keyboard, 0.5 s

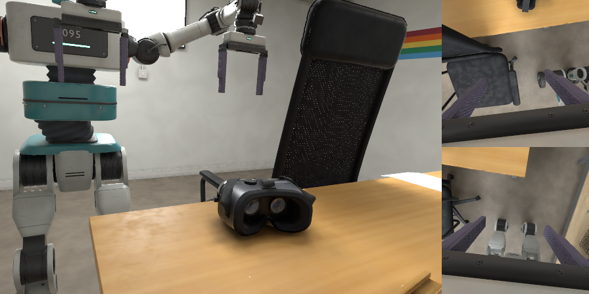R -317 -9 740, 0 100 0, -89 0 -46, 128. L 64 -7 933, 1 100 -1, -88 0 -47, 128. Camera 294, 1 19 98, 100 -6 0

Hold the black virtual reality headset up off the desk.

L> a11 f33 s8 k7 e1 l2
